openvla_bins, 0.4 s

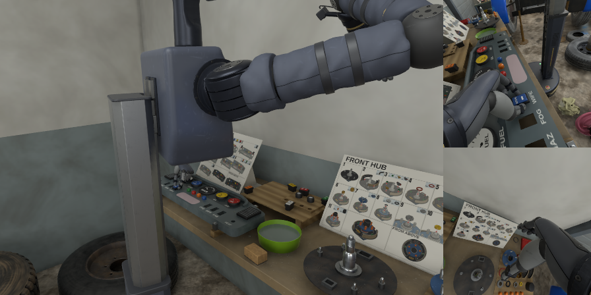R 388 -189 842, 3 96 27, 91 -13 39, 96, tips 15 -12 123, 21 106 124, 4 106 125, -13 107 122, -28 104 102. L -209 182 1488, -29 96 0, -65 -19 74, 11, tips 16 -28 124, 15 -64 126, 7 -45 63, -10 -43 56, -22 -42 51. Base. Camera 1492, -3 -96 -27

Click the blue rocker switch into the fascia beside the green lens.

128 128 128 128 128 128 255 128 128 128 128 128 128 128 128 128 128 128 128 128 128 128 128 128 128 128 128 128 47 128 135 128 128 122 128 128 128 128 128 128 128 128 128 128 128 128 128
